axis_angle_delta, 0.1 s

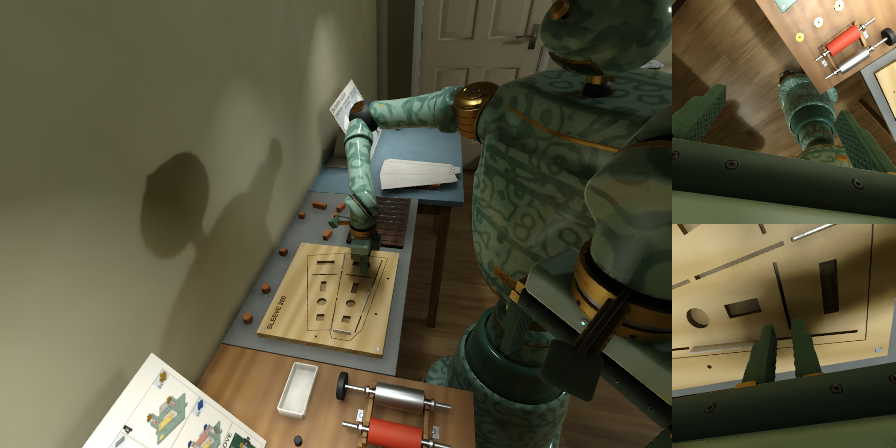R 346 -285 59, 1 1 -100, -64 -77 -1, 17. L 451 291 443, 0 0 -100, 0 -100 0, 110. Base. Camera 678 357 762, -30 -74 -60, -90 43 -8

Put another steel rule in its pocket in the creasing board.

right position: -4.1 -3.9 -0.2; rotation: -0.35 0.92 -0.16 0.4
left position: 0.0 0.0 0.0; rotation: 0.90 -0.43 -0.02 0.1
base: 0.0 0.0 0.0
